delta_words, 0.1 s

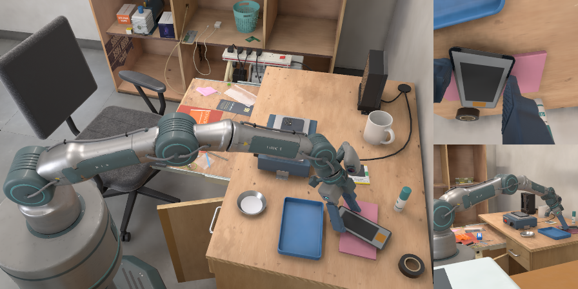R 350 1000 672, 49 85 -18, 62 -20 76, 70. Camera 1115, -4 72 69, 100 6 0

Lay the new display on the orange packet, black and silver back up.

R left 5 up 16 near 1 tipaway 0 close 9
